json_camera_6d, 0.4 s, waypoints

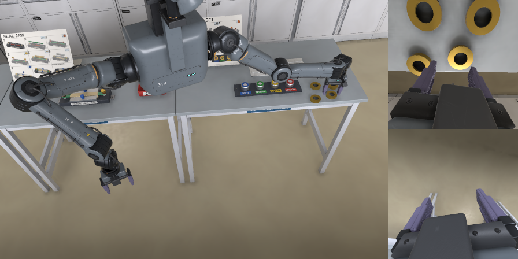R -320 241 1298, 7 64 77, -93 32 -19, 94. L 770 -212 1692, 7 64 77, 99 6 -14, 68. Base. Camera 1265, -6 -64 -77
{"right": {"position": [-0.320, 0.241, 1.298], "rotation": [0.369, 0.701, -0.611, -0.927, 0.324, -0.188], "gripper": 0.094}, "left": {"position": [0.770, -0.212, 1.692], "rotation": [0.134, -0.770, 0.624, 0.989, 0.060, -0.139], "gripper": 0.068}, "base": [0.000, 0.000, 0.000]}

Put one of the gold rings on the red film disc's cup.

{"right": {"position": [-0.322, 0.241, 1.298], "rotation": [0.369, 0.701, -0.610, -0.927, 0.323, -0.189], "gripper": 0.094}, "left": {"position": [0.768, -0.211, 1.693], "rotation": [0.134, -0.770, 0.624, 0.989, 0.060, -0.138], "gripper": 0.068}, "base": [0.004, 0.011, 0.000]}
